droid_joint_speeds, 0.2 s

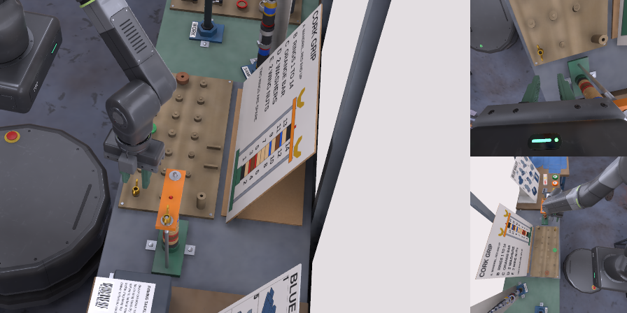R joints 29 47 87 0 45 68, 472 -300 113, 0 0 -100, 99 -11 0, 32. Torso joints 485. Base. Camera 753 -1185 1402, -6 61 -79, 98 18 7

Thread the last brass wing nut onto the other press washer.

[-0.14, 0.20, 0.32, 0.00, -0.51, -0.45, 0.71, 0.000, 0.000, 0.000, 0.00]
